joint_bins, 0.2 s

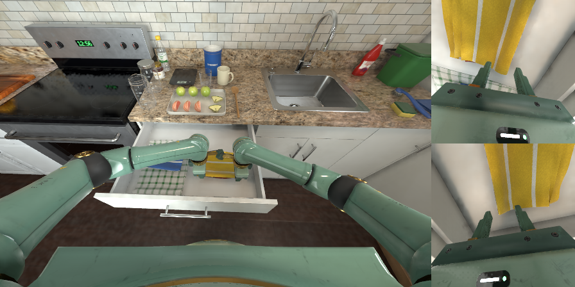R joints 44 24 -69 94 74 -106 5, 417 -99 79, 9 -1 -100, 100 1 9, 50. L joints 57 20 -86 88 79 -94 9, 431 64 79, 9 0 -100, -100 0 -9, 50. Torso joints 406. Base. Head 0 52. Camera 120 0 681, 62 0 -79, 0 -100 0

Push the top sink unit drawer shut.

134 132 129 141 145 112 142 116 135 133 129 142 142 115 139 117 128 128 128 128 128 128
